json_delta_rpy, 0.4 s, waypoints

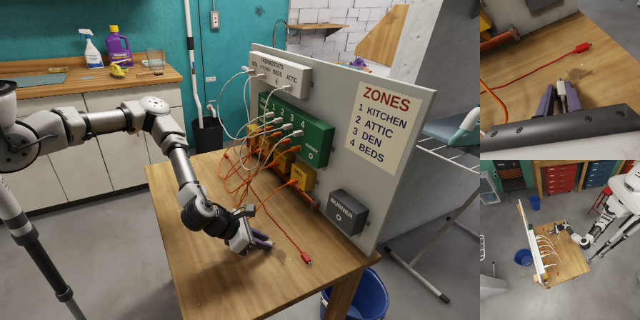R 756 -192 15, 75 -16 -64, -21 -98 -1, 22. Base. Camera 494 -615 585, 34 78 -52, 91 -40 0

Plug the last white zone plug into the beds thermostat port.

{"arm": {"position": {"x": 0.6, "y": 0.3, "z": -1.0}, "rotation": {"roll": 0.3, "pitch": 0.2, "yaw": 0.1}, "grip": 0.00}}
